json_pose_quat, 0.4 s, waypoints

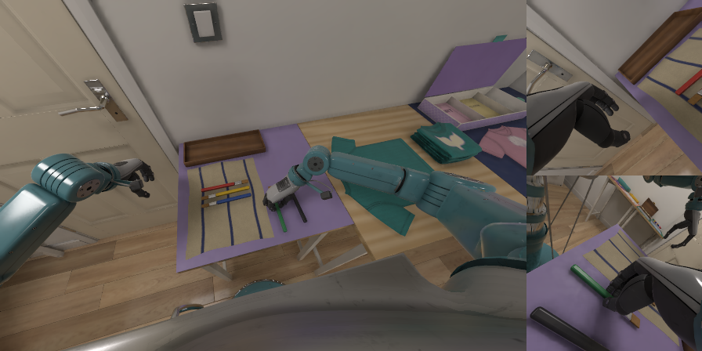R 386 -124 15, 0 0 -100, -4 100 0, 8, tips 15 34 124, 21 57 126, 4 58 125. L 498 261 113, 0 0 -100, -100 2 0, 44, tips 15 -18 124, 21 -77 125, 4 -77 125. Base. Camera 140 -17 568, 56 -13 -82, -23 -97 0
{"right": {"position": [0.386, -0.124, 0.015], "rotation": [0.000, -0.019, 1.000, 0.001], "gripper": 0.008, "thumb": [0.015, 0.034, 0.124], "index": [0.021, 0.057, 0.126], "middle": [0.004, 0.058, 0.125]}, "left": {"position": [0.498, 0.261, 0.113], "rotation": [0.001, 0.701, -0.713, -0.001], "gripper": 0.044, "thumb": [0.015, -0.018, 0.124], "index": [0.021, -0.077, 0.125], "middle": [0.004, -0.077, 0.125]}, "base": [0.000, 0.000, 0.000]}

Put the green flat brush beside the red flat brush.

{"right": {"position": [0.385, -0.124, 0.040], "gripper": 0.000, "thumb": [0.016, 0.049, 0.120], "index": [0.020, 0.049, 0.123], "middle": [0.005, 0.053, 0.123]}, "left": {"position": [0.499, 0.261, 0.113], "gripper": 0.045, "thumb": [0.016, -0.017, 0.124]}}
